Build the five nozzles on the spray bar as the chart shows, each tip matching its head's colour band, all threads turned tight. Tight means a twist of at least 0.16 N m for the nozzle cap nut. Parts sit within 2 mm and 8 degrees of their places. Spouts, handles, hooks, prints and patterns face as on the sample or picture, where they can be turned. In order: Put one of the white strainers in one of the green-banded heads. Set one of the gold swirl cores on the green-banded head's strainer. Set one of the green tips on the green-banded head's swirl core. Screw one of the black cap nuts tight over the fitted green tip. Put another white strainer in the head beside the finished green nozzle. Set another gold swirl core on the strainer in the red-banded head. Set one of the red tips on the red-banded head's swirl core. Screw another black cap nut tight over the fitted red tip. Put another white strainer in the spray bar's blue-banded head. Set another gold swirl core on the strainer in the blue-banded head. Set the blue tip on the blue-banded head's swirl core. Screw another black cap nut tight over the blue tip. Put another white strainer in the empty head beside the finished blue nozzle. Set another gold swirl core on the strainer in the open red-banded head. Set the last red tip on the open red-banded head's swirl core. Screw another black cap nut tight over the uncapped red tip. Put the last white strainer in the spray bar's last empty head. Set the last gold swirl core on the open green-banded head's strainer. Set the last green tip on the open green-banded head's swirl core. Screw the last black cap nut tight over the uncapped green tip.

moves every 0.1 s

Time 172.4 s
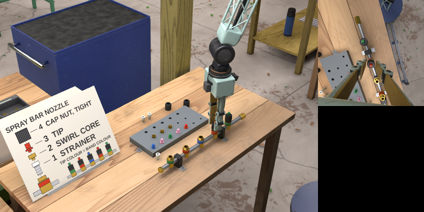C535 R560785632500600500532500405039e608593639

R500500500500489500500
R500500500500474500500
R500500500500465500500
R500500500500461500500
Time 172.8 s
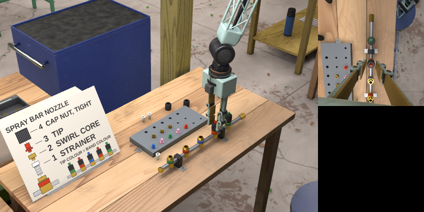C535 R560785632500600500566500425039e608593639

R500500500500459500500
R500500500500459500500
R500500500500460500500
R500500500500460500500
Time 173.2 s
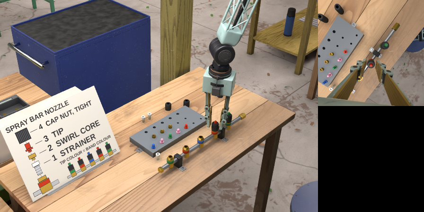C535 R560785632500600500597500476039e608593639

R500500500500460500500
R500500500500460500500
R500500500500460500500
R500500500500460500500
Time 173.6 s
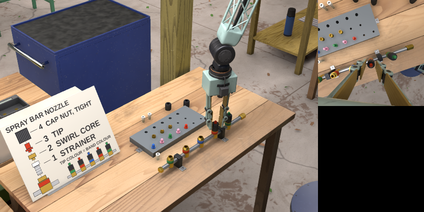C535 R560785632500600500593500536039e608593639

R500500500500459500500
R500500500500459500500
R500500500500460500500
R500500500500460500500
